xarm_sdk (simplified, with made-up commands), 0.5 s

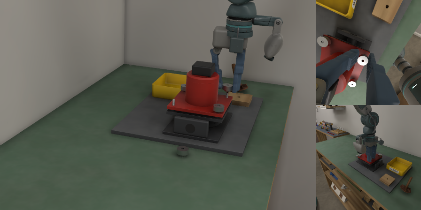R 536 27 102, 0 0 -100, -92 -39 0, 25. Camera 40 1086 488, 53 -77 -36, -82 -58 4
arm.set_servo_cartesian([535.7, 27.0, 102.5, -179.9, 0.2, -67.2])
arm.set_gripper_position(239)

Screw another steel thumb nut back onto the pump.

arm.set_servo_cartesian([535.8, 26.8, 96.8, -180.0, 0.0, -67.1])
arm.set_gripper_position(3)
